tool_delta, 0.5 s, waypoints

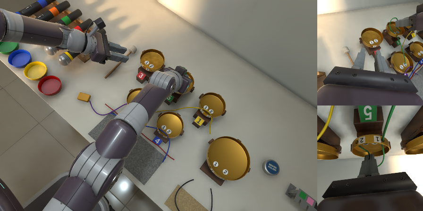R 158 642 400, 46 70 55, -82 8 57, 3. L -73 620 473, 80 57 20, 25 -1 -97, 30. Camera 749, 9 91 40, 100 -10 0

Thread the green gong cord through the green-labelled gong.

R498501498503501503497 L500500500
